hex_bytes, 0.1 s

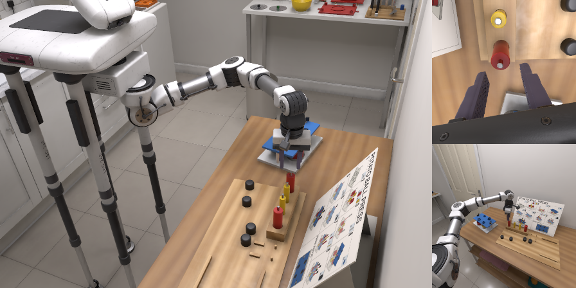R 187 820 1018, 1 100 1, -99 0 16, 41. Base. Camera 967, -3 58 81, 100 6 0

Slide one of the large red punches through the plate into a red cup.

80D7FC801800800800A12800800800
